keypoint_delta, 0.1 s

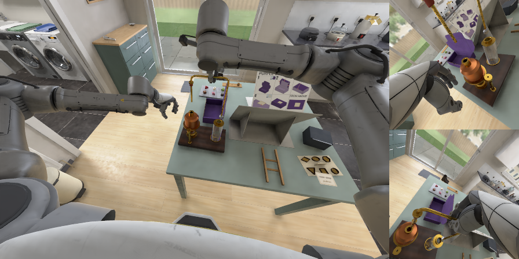R 73 291 507, 0 100 0, 40 0 92, 0, tips 18 46 133, 26 54 135, 6 52 133, -11 46 60. L -131 492 507, 0 100 -1, -63 -1 -78, 42, tips 14 -22 134, 25 -80 135, 7 -80 135, -11 -43 71. Base. Camera 733, 0 78 63, 100 0 0

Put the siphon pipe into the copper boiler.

R499505501497500501499500501t500509497i498494498m500497498r500500500 L500500500503500503497500496t500500500m500499500r500500500 B500500500
